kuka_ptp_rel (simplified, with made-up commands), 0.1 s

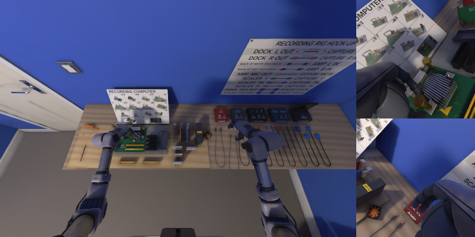R joints -7 27 123 29 -75 0, 432 -330 246, 0 0 -100, 96 26 0, 62, tips 15 8 124, 24 85 125, 5 85 125, -11 40 66, -27 38 59. L joints 1 21 88 39 -57 -32, 464 362 84, -2 0 -100, -90 43 2, 15, tips 15 -27 124, 22 -68 125, 5 -44 63, -12 -43 56, -28 -40 51. Torso joints 776. Base. Head 0 66. Camera 220 0 926, 41 0 -91, 0 -100 0

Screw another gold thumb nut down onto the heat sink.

R: PTP_REL {A1 0.01, A2 -0.09, A3 0.00, A4 -0.05, A5 -0.03, A6 -0.04}
R: GRIP(61.9)
L: PTP_REL {A1 -0.77, A2 -3.40, A3 0.01, A4 -12.74, A5 1.14, A6 15.37}
L: GRIP(14.6)
L: SET_middle({middle_x 0.0, middle_y 1.0, middle_z 2.0})
L: SET_ring({ring_x 0.0, ring_y 1.0, ring_z 2.0})
L: SET_little({little_x -0.2, little_y 1.1, little_z 2.1})
